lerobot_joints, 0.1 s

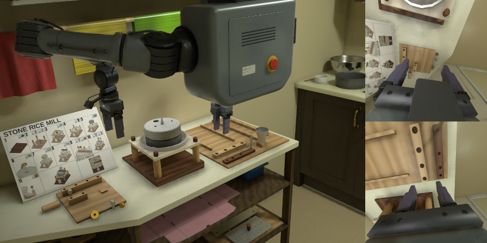R joints 89 48 -125 123 -57 -19 68, 331 -224 152, 1 4 -100, -100 -2 -1, 50. L joints 109 53 -122 124 -70 0 69, 386 262 275, 0 -1 -100, -100 -1 0, 86. Torso joints 720. Base. Camera -748 723 776, 77 -52 -37, -58 -81 -6
{"right_j1.pos": 88.8, "right_j2.pos": 47.7, "right_j3.pos": -124.7, "right_j4.pos": 123.1, "right_j5.pos": -56.9, "right_j6.pos": -19.2, "right_j7.pos": 68.5, "right_grip.pos": 53, "left_j1.pos": 108.5, "left_j2.pos": 52.7, "left_j3.pos": -121.8, "left_j4.pos": 124.4, "left_j5.pos": -69.7, "left_j6.pos": 0.0, "left_j7.pos": 69.3, "left_grip.pos": 91, "t1.pos": 720.2, "forward.pos": 0.0, "left.pos": 0.0, "turn_left.pos": 0.0}

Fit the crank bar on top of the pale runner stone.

{"right_j1.pos": 82.5, "right_j2.pos": 54.3, "right_j3.pos": -124.3, "right_j4.pos": 123.1, "right_j5.pos": -55.2, "right_j6.pos": -24.4, "right_j7.pos": 61.6, "right_grip.pos": 53, "left_j1.pos": 108.4, "left_j2.pos": 53.0, "left_j3.pos": -122.0, "left_j4.pos": 124.4, "left_j5.pos": -69.6, "left_j6.pos": -0.2, "left_j7.pos": 68.9, "left_grip.pos": 91, "t1.pos": 719.4, "forward.pos": 0.0, "left.pos": 0.0, "turn_left.pos": 0.0}
